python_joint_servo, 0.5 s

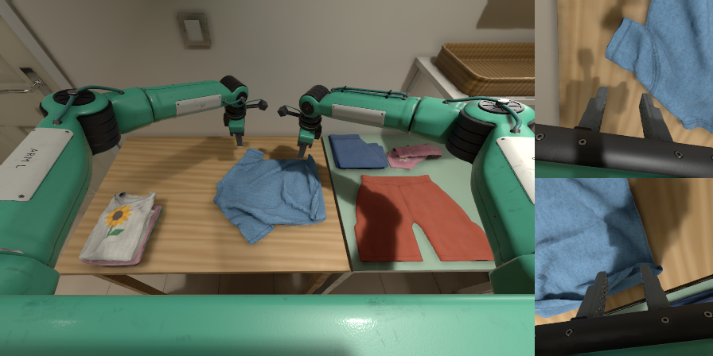R joints 83 26 -101 76 86 -71 -27, 691 -126 122, 6 5 -100, 98 -19 5, 40. L joints 85 16 -103 62 -93 70 -41, 750 102 125, 12 0 -99, -99 -2 -12, 40. Torso joints 672. Base. Head 0 53. Camera 132 -1 695, 60 0 -80, 0 -100 0
right.servo_j([1.456, 0.447, -1.755, 1.335, 1.504, -1.242, -0.469])
right.gripper.move(0.040)
left.servo_j([1.479, 0.284, -1.800, 1.081, -1.624, 1.226, -0.724])
left.gripper.move(0.040)
torso.move(0.672)
base.move(0.000, 0.000, 0.000)
head.move(-0.001, 0.921)

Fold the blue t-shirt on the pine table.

right.servo_j([1.433, 0.281, -1.759, 1.061, 1.520, -1.255, -0.872])
left.servo_j([1.457, 0.317, -1.789, 1.005, -1.587, 1.246, -0.732])
torso.move(0.670)
head.move(-0.003, 0.921)
